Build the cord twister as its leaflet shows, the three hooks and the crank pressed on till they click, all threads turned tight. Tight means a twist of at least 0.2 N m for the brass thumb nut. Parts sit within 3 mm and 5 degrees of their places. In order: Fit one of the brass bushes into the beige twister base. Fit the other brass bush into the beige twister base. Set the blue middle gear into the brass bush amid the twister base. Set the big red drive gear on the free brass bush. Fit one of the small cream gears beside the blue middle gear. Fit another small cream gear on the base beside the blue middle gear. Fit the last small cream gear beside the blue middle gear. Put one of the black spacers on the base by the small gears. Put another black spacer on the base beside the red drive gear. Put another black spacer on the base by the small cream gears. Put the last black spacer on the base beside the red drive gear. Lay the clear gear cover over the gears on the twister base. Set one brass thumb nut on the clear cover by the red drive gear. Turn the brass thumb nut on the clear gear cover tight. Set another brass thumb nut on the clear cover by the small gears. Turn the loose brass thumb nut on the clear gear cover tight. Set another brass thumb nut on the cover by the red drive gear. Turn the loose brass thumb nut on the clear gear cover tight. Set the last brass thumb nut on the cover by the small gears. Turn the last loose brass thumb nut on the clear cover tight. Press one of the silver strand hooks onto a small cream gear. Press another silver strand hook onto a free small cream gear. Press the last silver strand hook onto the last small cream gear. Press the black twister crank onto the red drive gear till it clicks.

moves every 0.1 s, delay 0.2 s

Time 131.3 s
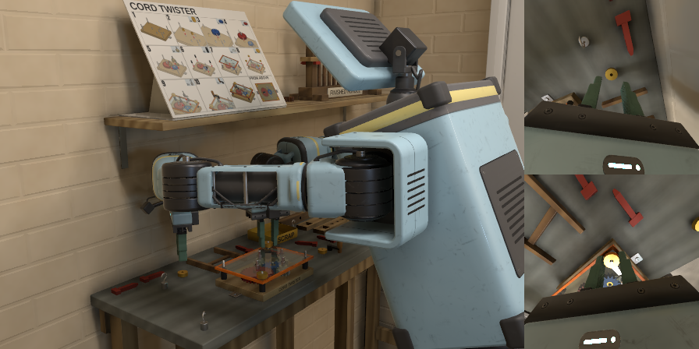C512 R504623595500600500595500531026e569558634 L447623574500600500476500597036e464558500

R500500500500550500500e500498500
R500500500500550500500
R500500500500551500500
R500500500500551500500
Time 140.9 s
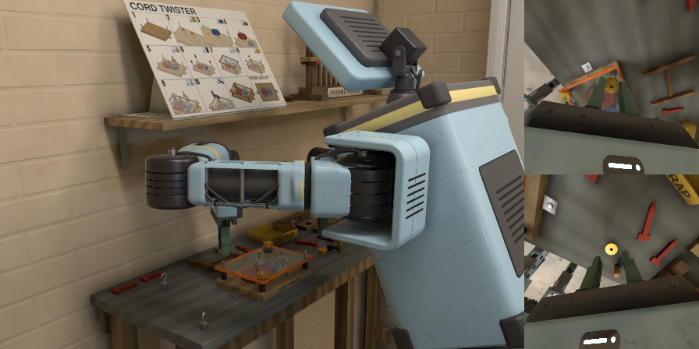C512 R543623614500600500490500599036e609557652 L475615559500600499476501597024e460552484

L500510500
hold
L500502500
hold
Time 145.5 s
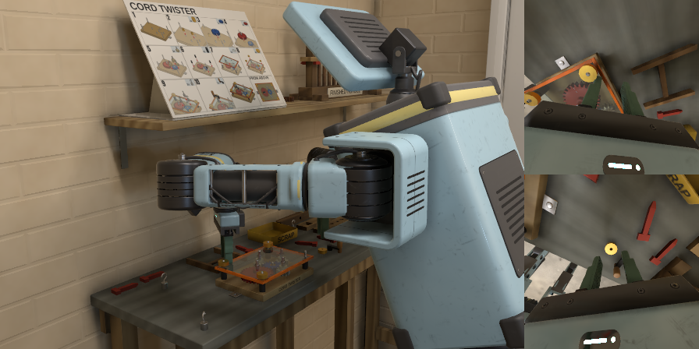C512 R543623615500600500490500599036e609557652 L477623569499600500476500597036e463557495

L496500486
L487500490
L476500492
L472500496
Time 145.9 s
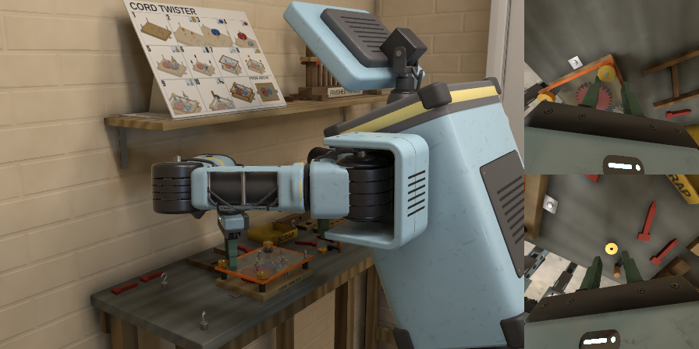C512 R543623614500600500490500599036e609557652 L479623563500600500476500597036e461557489

L480500503
L489500510
L494500518
L498499520
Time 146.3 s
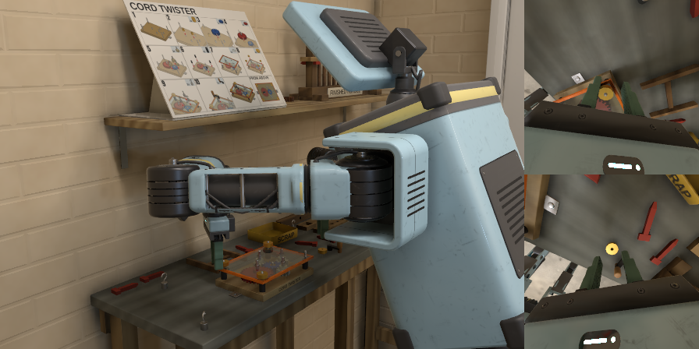C512 R543623614500600500490500599036e609557652 L470623560500600499475501597037e460557486

L503499515e504497514
L517499513e504497513
L535499513e505499517
L541500501e502501508
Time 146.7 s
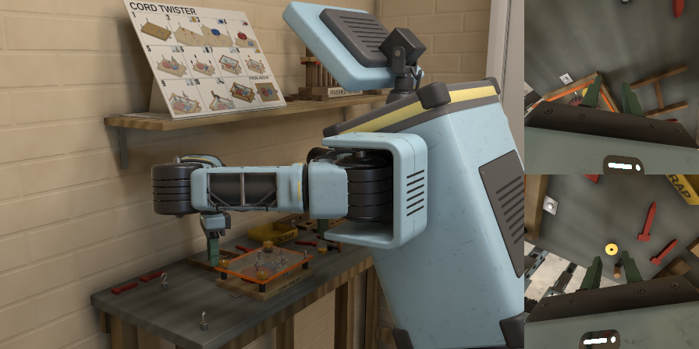C512 R543623614500600500490500599036e609557652 L468623566499600499476501597036e462557491

L526499479e496499486
L503499470e493498474
L483499477
L479499489
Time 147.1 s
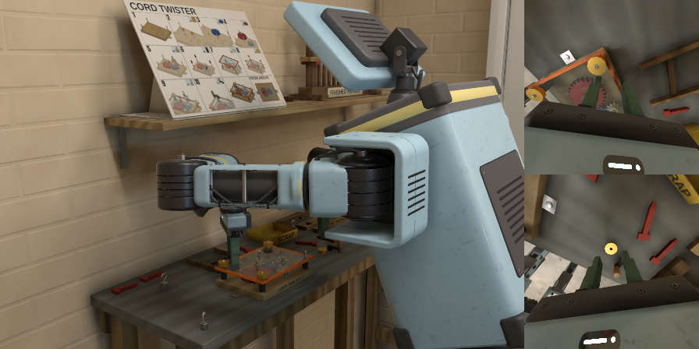C512 R544623615500600500490500599036e609557652 L481623566499600499476500597036e462557493

L489499497
hold
hold
L500500500500500500492
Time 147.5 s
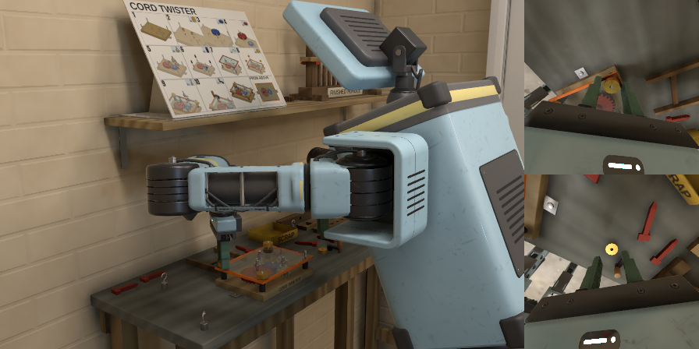C512 R543623614500600500490500599036e609557651 L474623559499600500476500597036e460556485

L500500500
L500500500500500500492
hold
L500500500500500500492
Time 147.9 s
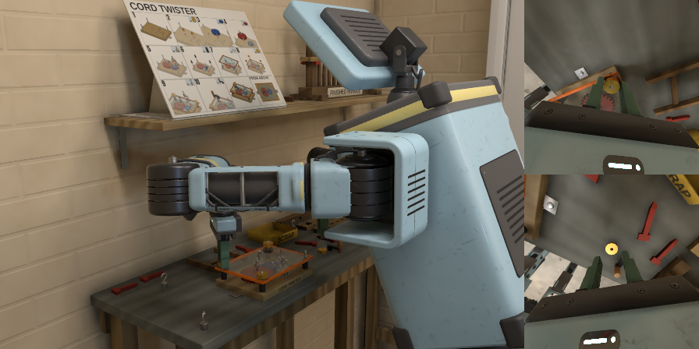C512 R543623614500600500490500599036e609557651 L474623559499600500476500597028e460556485

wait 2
L500500500500521500500
L500500500500543500500
L500500500500550500500e500497501
L500500500500550500500
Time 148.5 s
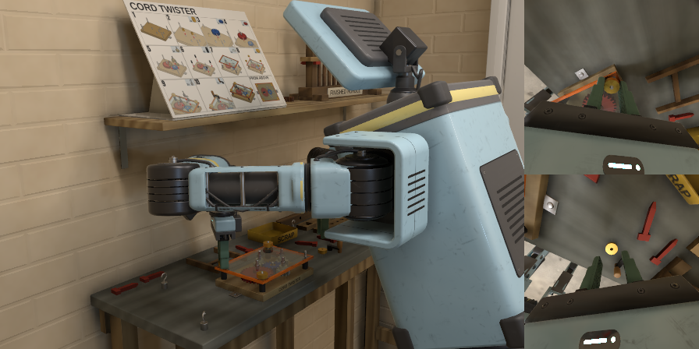C512 R543623614500600500490500599036e609557652 L474623559499600500488500599026e460556485

L500500500500550500500
L500500500500551500500e500497501
L500500500500551500500
L500500500499550500500
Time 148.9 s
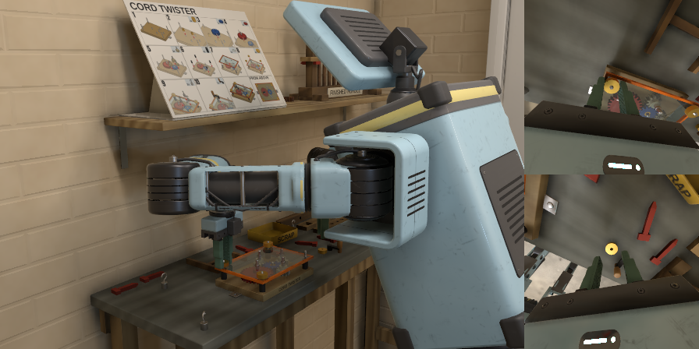C512 R543623614500600500490500599036e609557652 L474623559499600500560501580026e460556485

L500500500499550500500
L500500500500548500500e500497501
L500500500500531500500
hold
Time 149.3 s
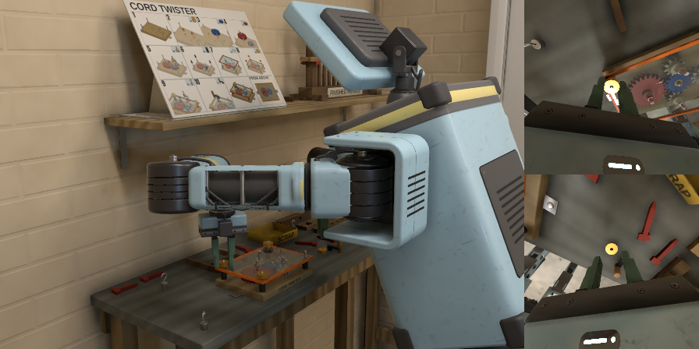C512 R543623614500600500490500599036e609557652 L474623559500600499599501517025e460556486

L500499500500503500500
hold
hold
hold
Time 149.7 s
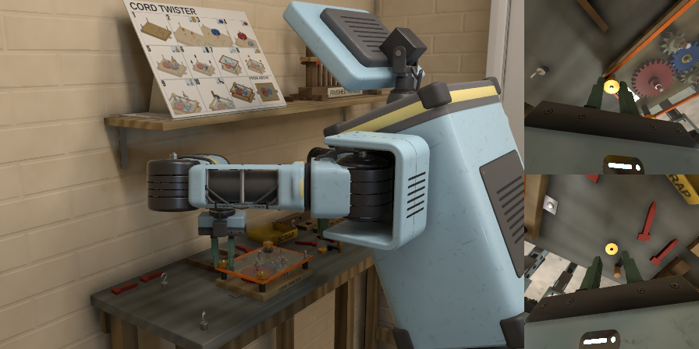C512 R543623614500600500490500599036e609557652 L474623559500600499600500490026e460555486

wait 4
L500498500500522500500
L500498500500544500500
L500499500500552500500e500497500
L500499500500552500500
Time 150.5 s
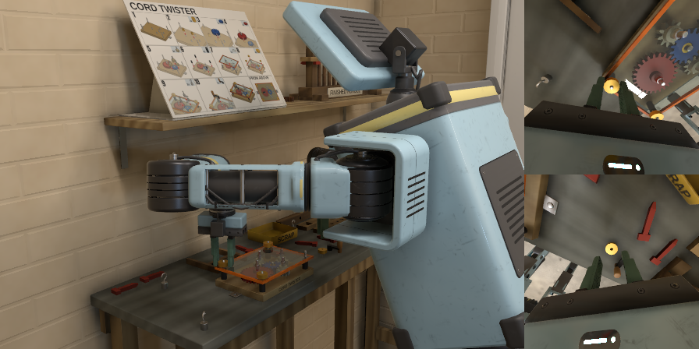C512 R543623614500600500490500599036e609557652 L474623559500600499595500468027e460555486

L500500500500552500500
L500500500500549500500e500499500
L500500499500531500500
L500500500500512500500
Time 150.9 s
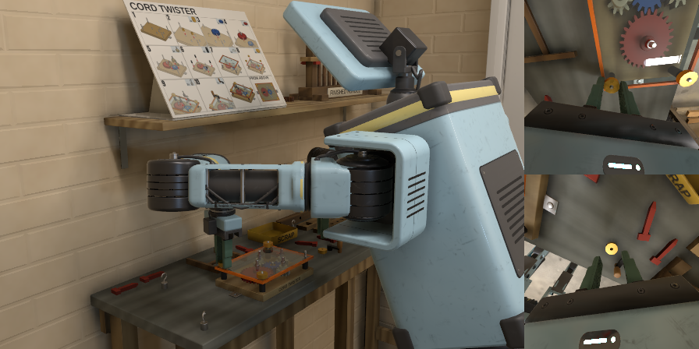C512 R543623614500600500490500599036e609557652 L475623559499600499545500411027e460554486

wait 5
L500501499
hold
hold
L500501500500521500500
L500501500500543500500
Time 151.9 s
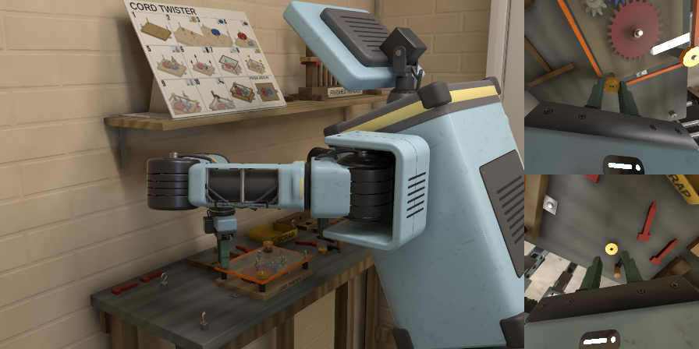C512 R543623614500600500490500599036e609557652 L474622559499600500527500404025e460554485

L500501499500552500500e500498501
L500501499500554500500
L500500499499553500500
L500500499499549500500e500498500
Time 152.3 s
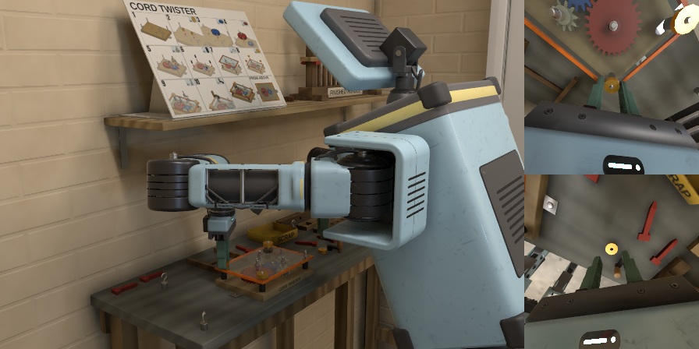C512 R543623614500600500490500599036e609557652 L474623559499600500477500403027e460554485

L500500500500531500500
hold
hold
L500500500500501500500
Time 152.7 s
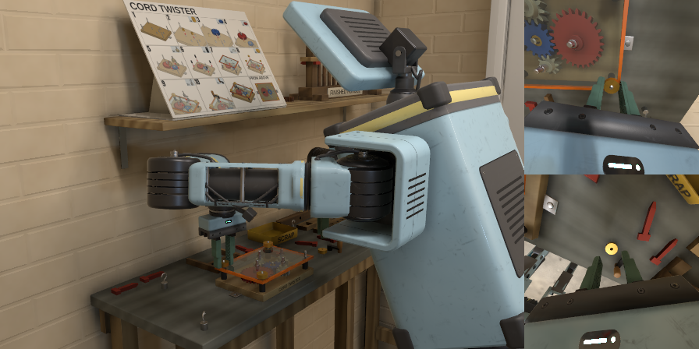C512 R543623614500600500490500599036e609557652 L475623559499600499423499437026e460554486

L500500500500505500500
L500500500500523500500
L500500500500539500500
L500500500500529500500
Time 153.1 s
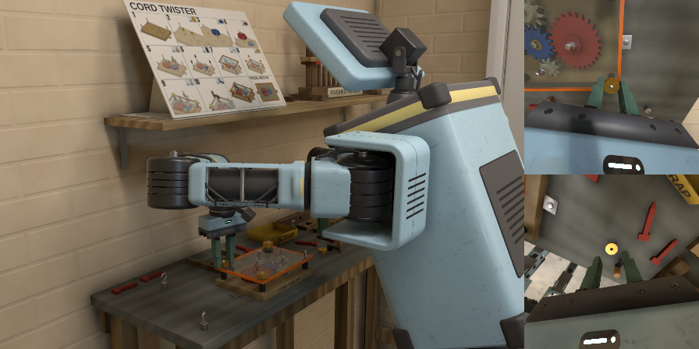C512 R543623614500600500490500599036e609557652 L475623559499600500420499440026e460554486

L500500500500511500500
hold
hold
L500500500500520500500e500496500
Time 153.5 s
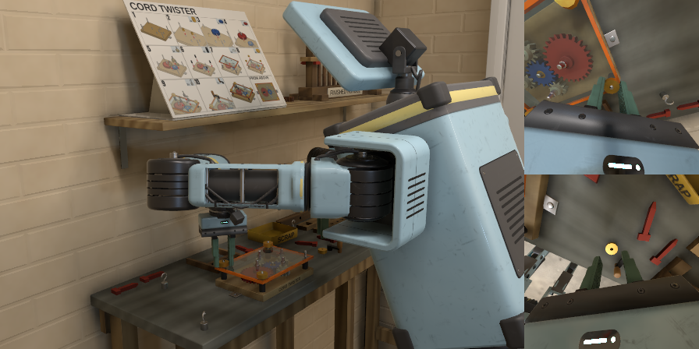C512 R543623614500600500490500599036e609557652 L475623559499600500403499474025e460554485

L500500500500538500500
L500500500500528500500
L500500500500511500500
hold
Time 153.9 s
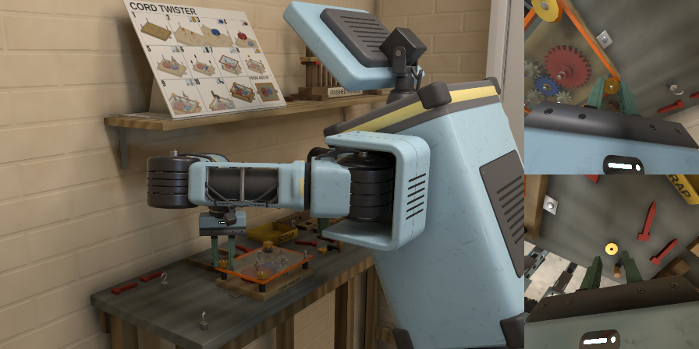C512 R543623614500600500490500599036e609557652 L474623559499600500400499501026e460553486

hold
L500500500500501500511
hold
hold
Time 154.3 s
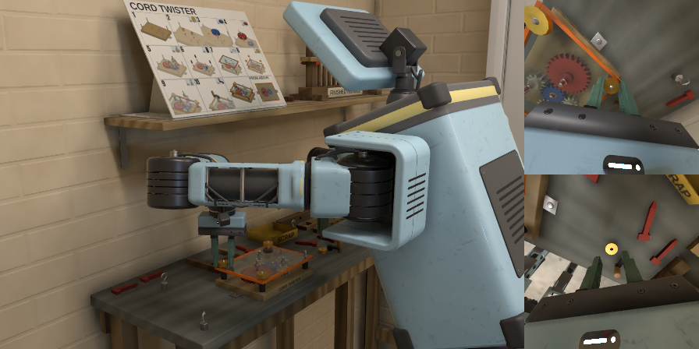C512 R543623614500600500490500599036e609557652 L474623559499600500401499510026e460553485

hold
L500500500500488500500
L500500500500467500500e500499500
L500500500500453500500
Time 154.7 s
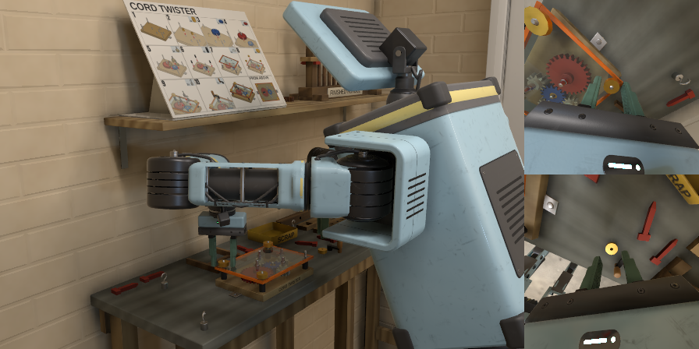C512 R543623614500600500490500599036e609557652 L474623559499600500401499511037e460553485

L500500500500450500500
L500500500500449500500e500500500
L500500500500448500500
L500500500500448500500
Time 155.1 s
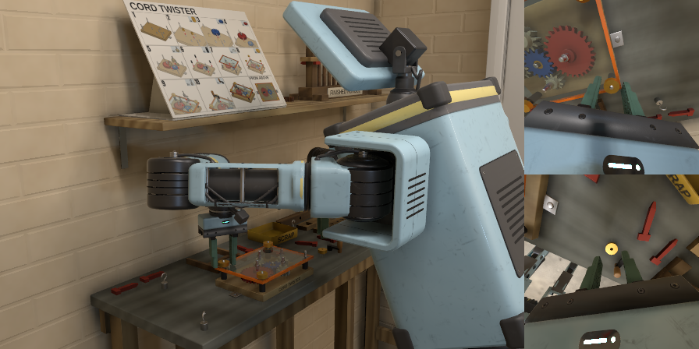C512 R543623614500600500490500599036e609557652 L475623559499600500412499452037e460554485

L500501500500449500500e500500500
L500500500500448500500
L500499500500448500500
L500500500500449500500e500500500
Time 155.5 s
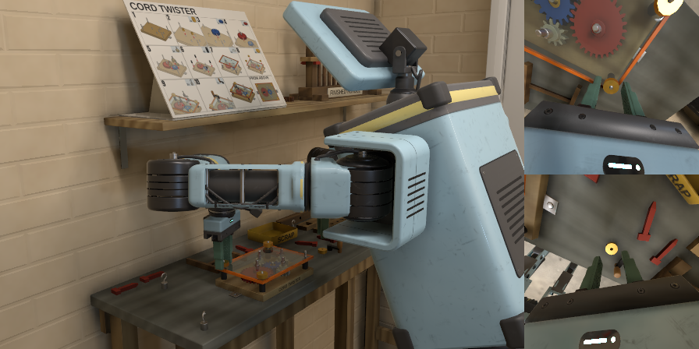C512 R543623614500600500490500599036e609557652 L475623559500600500472499404037e460554485

L500500500500449500500
L500500500500460500500
L500500500500481500500
hold
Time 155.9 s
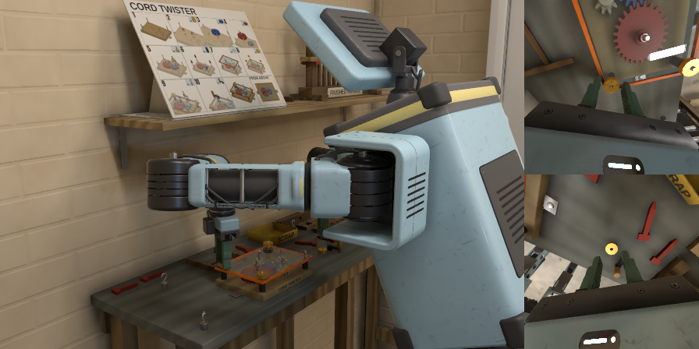C512 R543623614500600500490500599036e609557652 L475623559500600500548500412037e460554485

L500500500
L500500500500500500492
hold
L500500500500500500492
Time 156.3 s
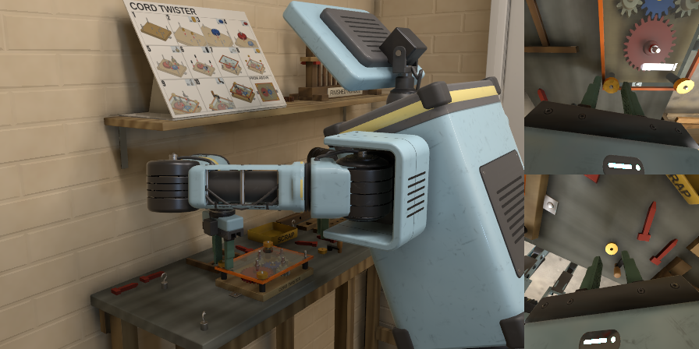C512 R543623614500600500490500599036e609557652 L475623559500600500562500422037e460555485

L500500500500501500492
hold
hold
L500500500499500500492
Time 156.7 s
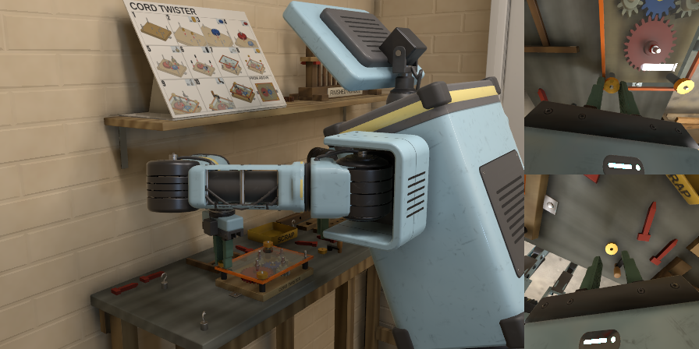C512 R543623614500600500490500599036e609557652 L474623559500600500563500422026e460555485

hold
hold
L500500499500522500500e500497500
L500500499500541500500
L501500500500531500500
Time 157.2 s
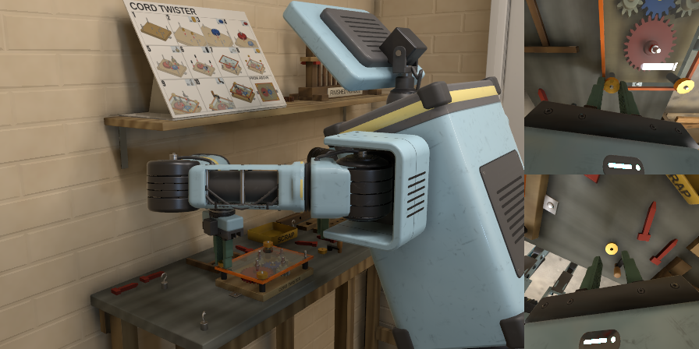C512 R543623614500600500490500599036e609557652 L474623559499600499563500422026e460555485

hold
L500500500500502500500
hold
hold
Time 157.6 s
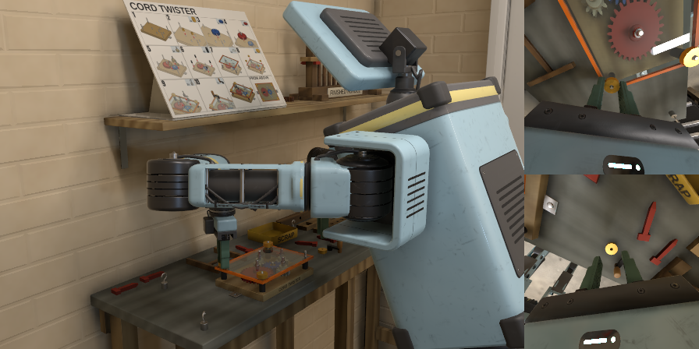C512 R543623614500600500490500599036e609557652 L474623559499600500527500404025e460554485

L500500499500522500500
L500500499500540500500e500497500
L500500500499530500500
L501500500
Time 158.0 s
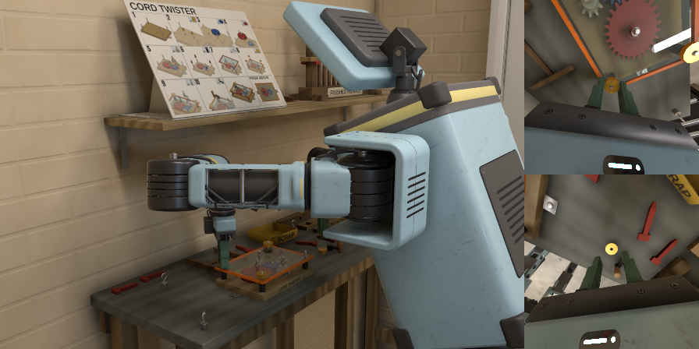C512 R543623614500600500490500599036e609557652 L474623559499600500513500401025e460555485

hold
hold
L501500499500523499500
L501500499500542499500
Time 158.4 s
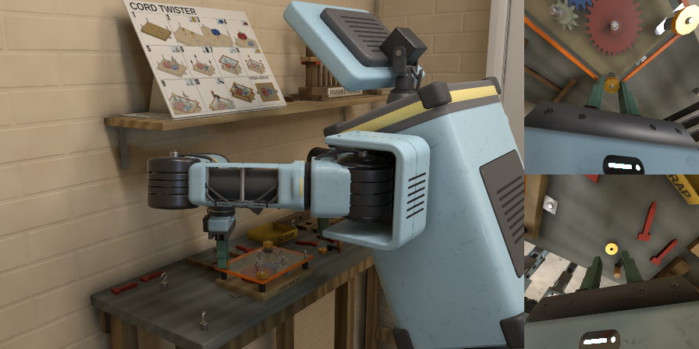C512 R543623614500600500490500599036e609557652 L474623559499600499488499401026e460554486

L500500499500531500500
L499500500500511500500
hold
hold
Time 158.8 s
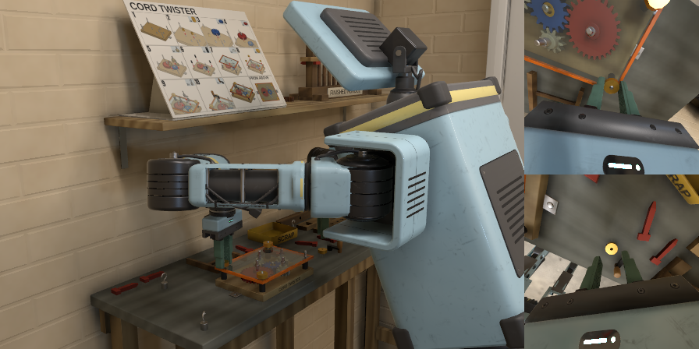C512 R543623614500600500490500599036e609557652 L475623559500600499451499413025e460554485

L499500500500521500500e500496500
L499500500500542500500
L500500499500549500500
L500500499500551500500e500499500
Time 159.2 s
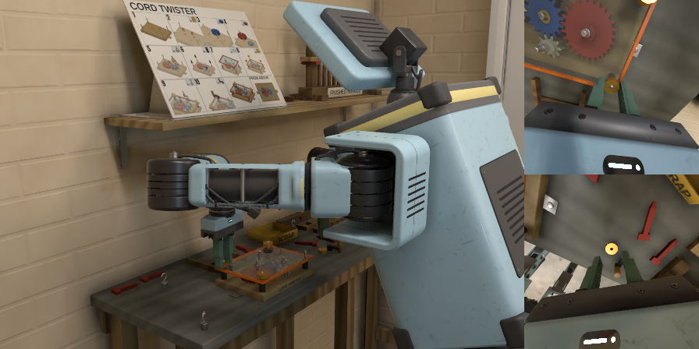C512 R543623614500600500490500599036e609557652 L474623559500600500439500421025e460554486

L500500499500552500500
L500500500500548500500
L500501500500529500500
L500501500500511500500
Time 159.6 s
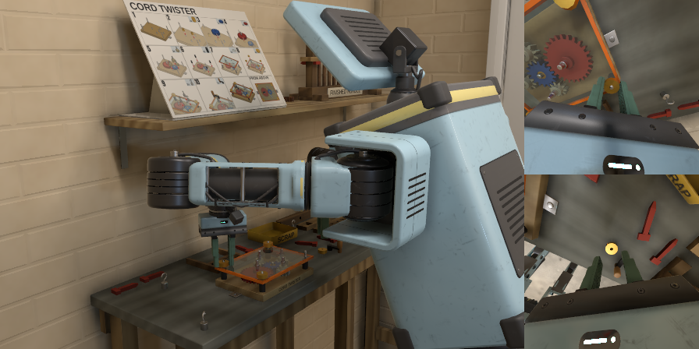C512 R543623614500600500490500599036e609557652 L475623559500600499401500484025e460554486

hold
hold
L500500500500501500510
hold
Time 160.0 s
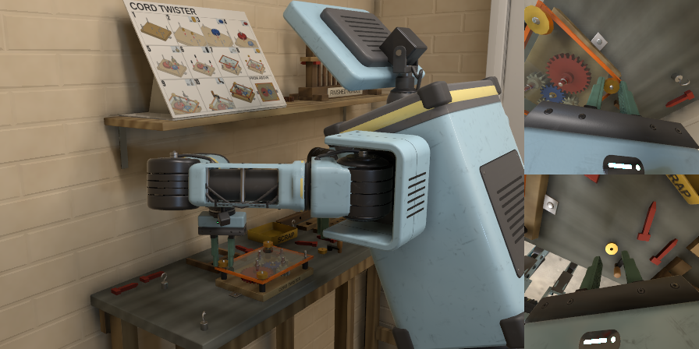C512 R543623614500600500490500599036e609557652 L474623559500600499400500510026e460554486

hold
hold
R500502500 L500499500
R500509500 L500492500500498500500e500492500
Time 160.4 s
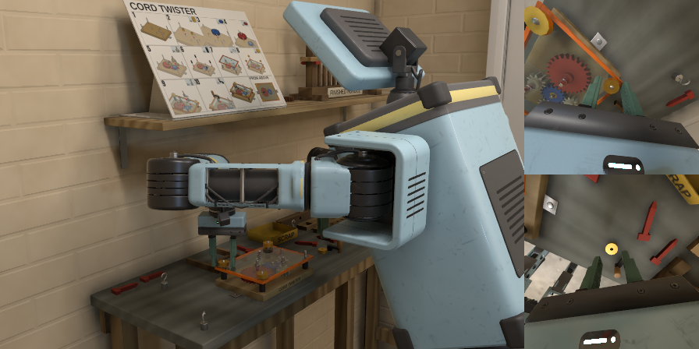C512 R543623614500600500490500599036e609557652 L474623559500600499401500511036e460554486

R500518500 L499484500500494500500
R500523500 L497483497500484500500
R500524500 L495486494500473500488
R500519500 L492490491500466500500
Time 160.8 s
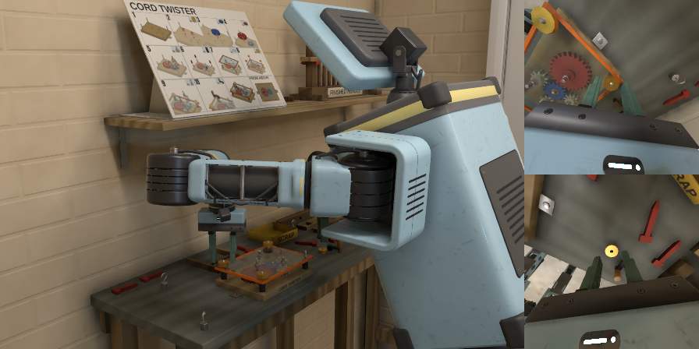C512 R543627614500600500490500599036e609559651 L474619559499600499400500507036e460551485

R500511500500500501464 L491493490500463500500e498495487
R500505500 L490497489500462500500e499495489
L491499490500462500500e499497489
L491500490500462500500
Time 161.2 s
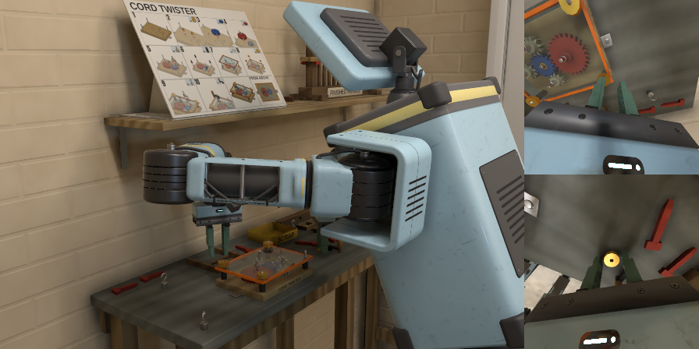C512 R543635614500600500490500599027e608563651 L471614555500600500409500460024e460549481

L492500490500462500500
L492499491500462500500
L493501492500462500500
L492501493499462500500e500497494
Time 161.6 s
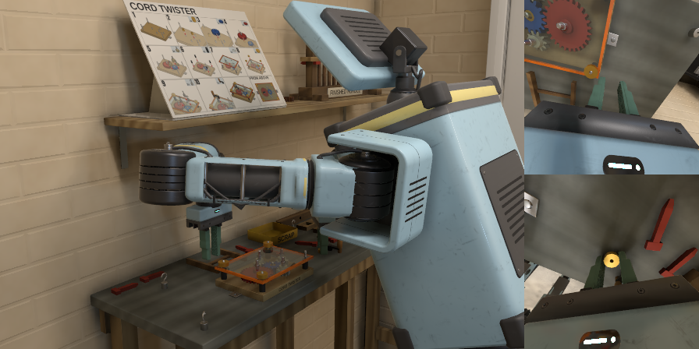C512 R543635614500600500490500599026e609563651 L467614551500600500446500416024e459549475

L492501493499462500500
L491500494500462500500
L491501494500462500500
L490501495500462501500e500499495
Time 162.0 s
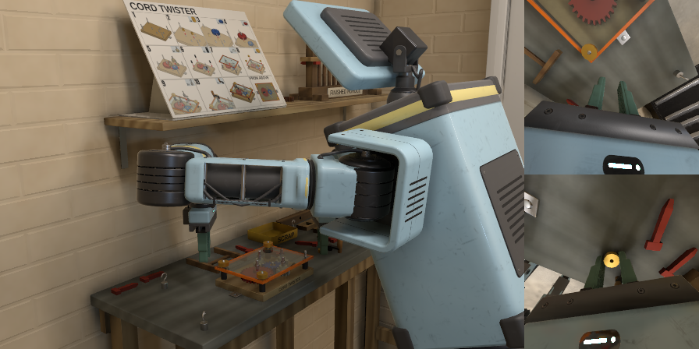C512 R543635614499600500490500599026e609563651 L464614547500600499501499400024e459548472

L490501496500462501500e500498496
L490500497500462500500e500499497
L490501498500462500500e500500498
L490501500500462500500
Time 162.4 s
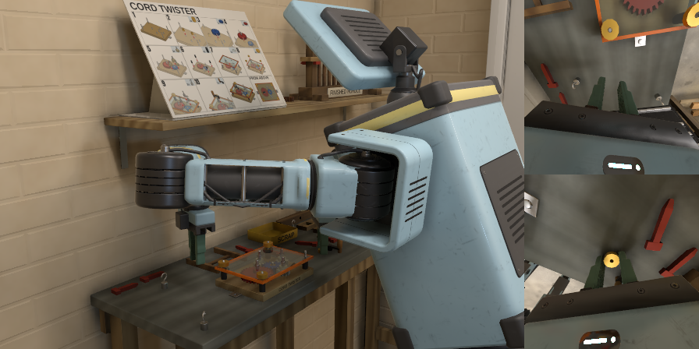C512 R543635614499600500490500599026e609563651 L460615545499600500556500417024e459549469

L490501501500462500500
L490501502500462500500
L490501503500462500500e500498504
L491501504500462500500e500497505
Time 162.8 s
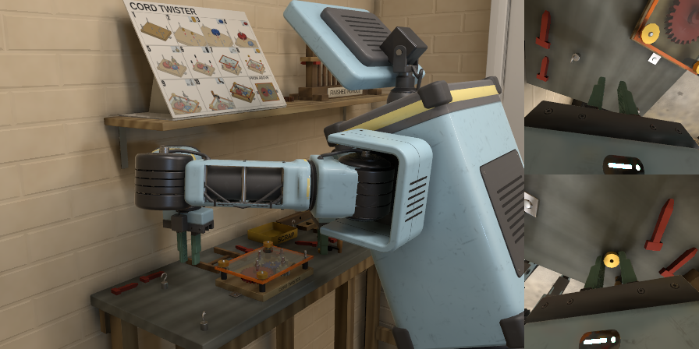C512 R543635614500600500490500599026e609563651 L456615545500600499592500462024e459549469

L491500505500462500500e500499505
L491500505500462500500e500500506
L491500506500462500500e500500507
L491501507500462501500e500501508
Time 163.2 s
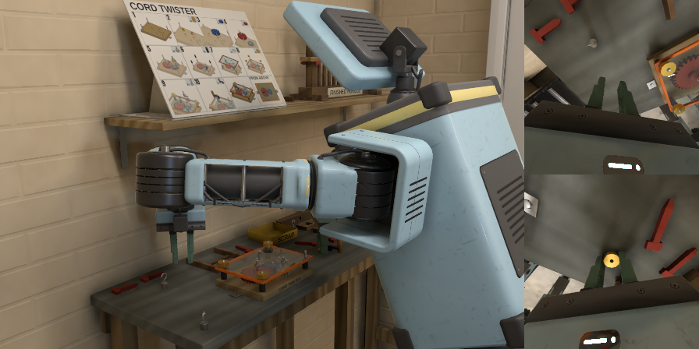C512 R543635614499600500490500599026e609563651 L451615546500600499598500519024e459549471

L491501507500462501500e500501509
L491501507500462500500e501499508
L490501507500462500500e501499509
L490502508500462500500e501501509
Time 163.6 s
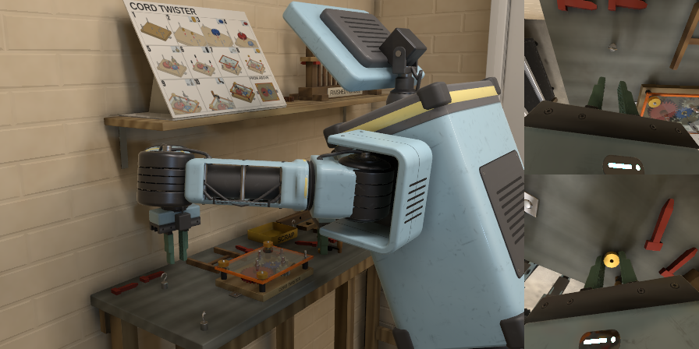C512 R543635614500600500490500599026e609563651 L447616549500600499571501570024e459549474

L491504508500462500500e501503509
L490504508500462500500e501502509
L490506508500462500500e501502510
L490509508500462501500e501505511
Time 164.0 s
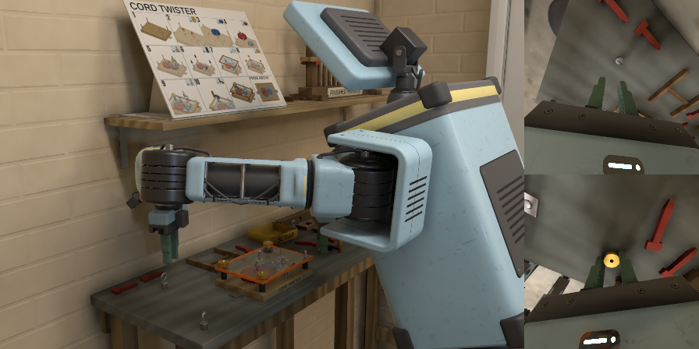C512 R543635614499600500490500599026e609563651 L443616552500600499521501598024e459549479

L491510508500464501500e502505510
L495511505500472500500e501506508
L497510502500480500500e501504502
L500507500500490500500
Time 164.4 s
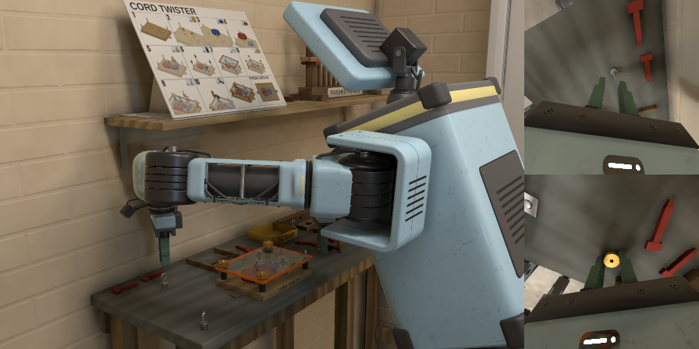C512 R543635614499600500490500599026e609563651 L439620555500600499465501594024e460551484

hold
hold
hold
R500488500 L499500500
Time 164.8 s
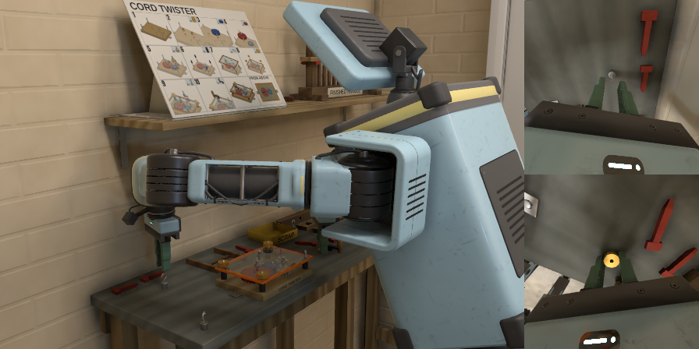C512 R543635614499600500490500599026e609563651 L438623556500600499448501585024e460552485

R500474499
R498464496
R496464490e492481500
R491468480
